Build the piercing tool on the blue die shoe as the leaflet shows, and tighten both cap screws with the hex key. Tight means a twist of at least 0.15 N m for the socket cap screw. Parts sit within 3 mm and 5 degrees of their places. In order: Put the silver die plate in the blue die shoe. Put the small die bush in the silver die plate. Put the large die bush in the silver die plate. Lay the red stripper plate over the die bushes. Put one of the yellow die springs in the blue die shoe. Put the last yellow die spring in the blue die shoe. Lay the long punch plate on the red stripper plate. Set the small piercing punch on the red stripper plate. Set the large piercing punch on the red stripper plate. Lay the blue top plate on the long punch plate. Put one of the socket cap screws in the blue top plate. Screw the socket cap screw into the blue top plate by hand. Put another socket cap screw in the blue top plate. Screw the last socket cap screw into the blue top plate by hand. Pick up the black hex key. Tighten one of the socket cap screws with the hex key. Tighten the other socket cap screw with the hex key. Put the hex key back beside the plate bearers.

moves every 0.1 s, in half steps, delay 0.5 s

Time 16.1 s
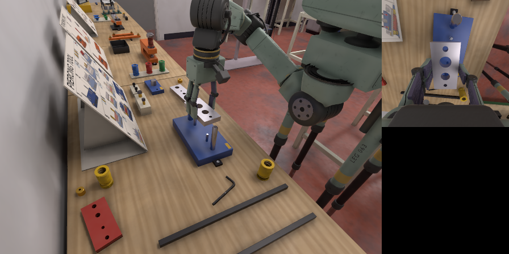C539 R510581373500600499588501547056e553544449

R500514500
R500504500
hold
hold
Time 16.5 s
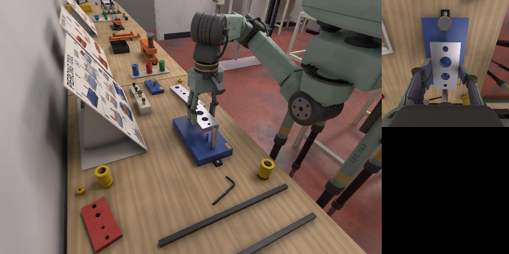C539 R511591375500600500591500542056e555549452

hold
R500496500
R500498500500502500500
R499502498
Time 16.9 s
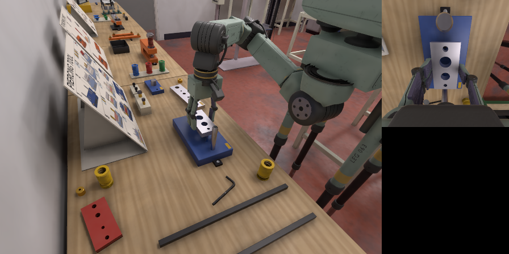C539 R510594376500600499591500542056e555550453

R499504498
R500506500
R500506500
R500506500
R500506500
R501508502
R501508502
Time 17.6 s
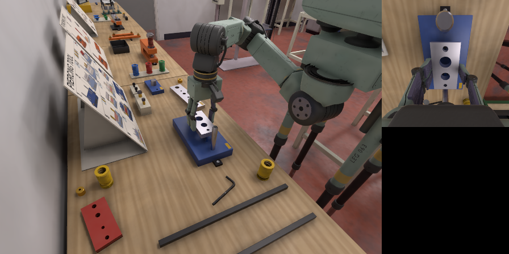C539 R510595375500600500591500541056e555551453

R500506500
R502506499
R502506499
R500506500
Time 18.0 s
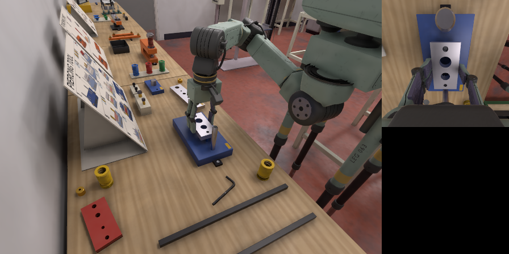C539 R510598375500600500591500541056e554552453

R500506500
R500508500
R500506500
R500502500
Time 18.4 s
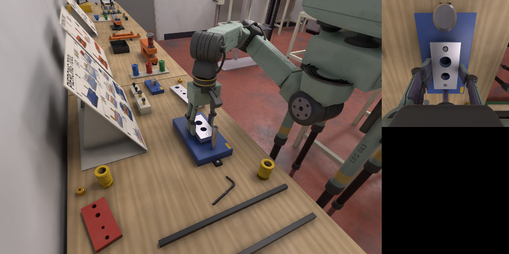C539 R510600375500600500591500541056e554553453

R500500500
hold
hold
R500496500
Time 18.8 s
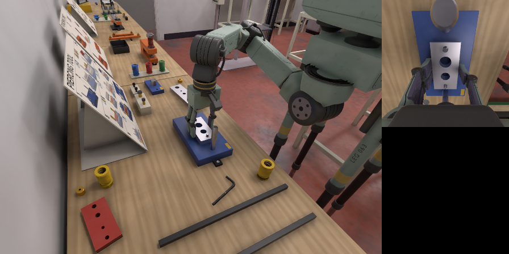C539 R510602375500600500591500541056e554554454

hold
hold
hold
R500500500500500500512
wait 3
R500498500
